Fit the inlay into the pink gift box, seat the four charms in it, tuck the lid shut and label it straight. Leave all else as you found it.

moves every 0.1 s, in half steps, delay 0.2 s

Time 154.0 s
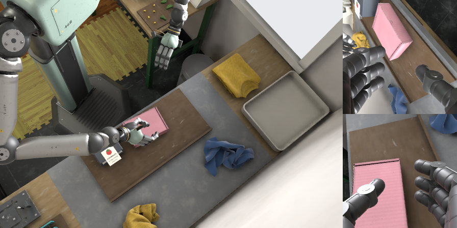C569 R508826348566567533544500410038t500471645i523527647m500527647r477526647e389755312 L522823430475562426528578556039t500529645i523473647m500473647r477472647e522727542

R470502482500510500500 B501494524
R470500483500510500500 B501494525
R470500483500510500500 B501493525
R470502483500510500500 B501494524
R470502483500510500500 B500494524
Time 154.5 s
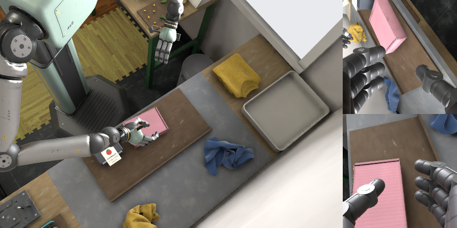C569 R508826348566568533545500411038t500471645i523527647m500527647r477526647e391751305 L521823437482562424523578558039t500529645i523473647m500473647r477472647e510727549

R472502484500510500500 B500494524
R472500486500510498500 B501494524
R472500484498510498500 B501494524
R472502482498510500500 B501494524
R472502484500510500500 B501494523
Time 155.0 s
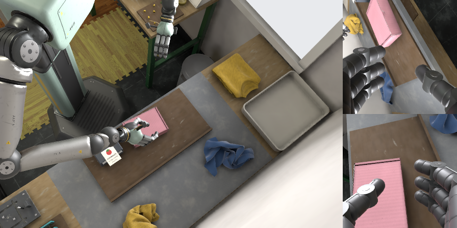C569 R508826348566567533545500410038t500471645i523527647m500527647r477526647e394747299 L520823444489562422517578560039t500529645i523473647m500473647r477472647e499727554

R472500486500508500500 B501494522
R474502486500508500500 B501494522
R476500486500510500500 B501495521
R474500486500508500500 B501495520
R474502486498508500500 B501495520
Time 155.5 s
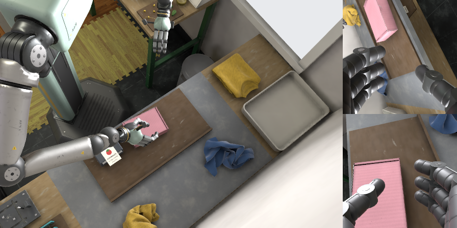C569 R508826348566567533545500410038t500471645i523527647m500527647r477526647e399742293 L518823450496562422512578561039t500529645i523473647m500473647r477472647e487727558

R476502486498508500500 B500495520
R477502489500508500500 B500495519
R477500489500508500500 B501495518
R477500491500506500500 B501495517
R481502489500506498500 B501496516
